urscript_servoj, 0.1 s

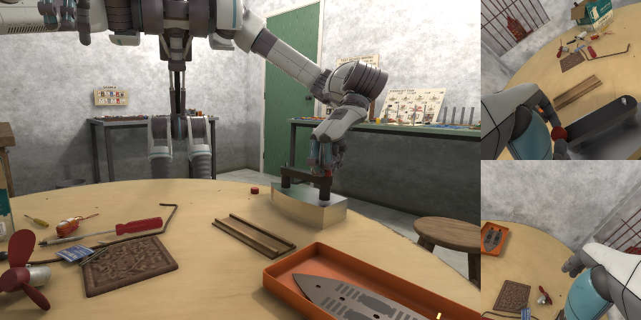R joints 82 58 -52 131 -126 93 -119, 613 -212 422, 0 0 -100, 100 0 0, 119, tips 21 -14 152, 30 130 154, 6 130 155. L joints 44 52 -32 96 79 -63 -43, 660 311 115, 1 1 -100, -47 88 1, 10, tips 25 -36 132, 26 -78 136, 9 -55 79. Torso joints 503. Base. Camera 1236 -54 291, -95 25 -21, 25 97 0
servoj([1.4254, 1.0176, -0.9123, 2.2853, -2.2055, 1.6179, -2.0847]) # right
rq_move(0) # right
set_thumb([0.021, -0.014, 0.152]) # right
set_index([0.030, 0.130, 0.154]) # right
set_middle([0.006, 0.130, 0.155]) # right
servoj([0.7755, 0.9050, -0.5575, 1.6818, 1.3841, -1.1042, -0.7499]) # left
rq_move(234) # left
set_thumb([0.025, -0.036, 0.132]) # left
set_index([0.026, -0.078, 0.136]) # left
set_middle([0.009, -0.055, 0.079]) # left
set_torso([0.503])
set_base([0.000, 0.000, 0.0000])

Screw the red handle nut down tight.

servoj([1.4252, 1.0183, -0.9117, 2.2855, -2.2044, 1.6171, -2.0845]) # right
servoj([0.8942, 0.8484, -0.6178, 1.5393, 1.5555, -1.3337, -1.1764]) # left
rq_move(255) # left
set_thumb([0.025, -0.040, 0.131]) # left
set_index([0.027, -0.071, 0.133]) # left
set_middle([0.009, -0.054, 0.079]) # left
set_base([0.000, 0.000, -0.0001])
